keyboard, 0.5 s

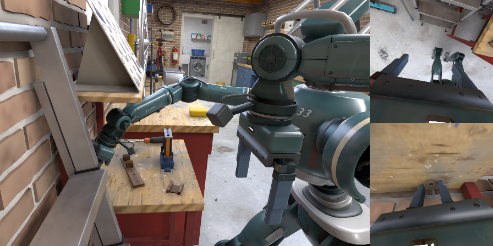R -286 424 672, -43 88 -18, 39 0 -92, 34. L 129 217 327, 0 100 0, -14 0 99, 110. Base. Camera 444, 2 32 95, 100 -6 0

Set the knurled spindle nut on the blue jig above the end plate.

R> f1 x33
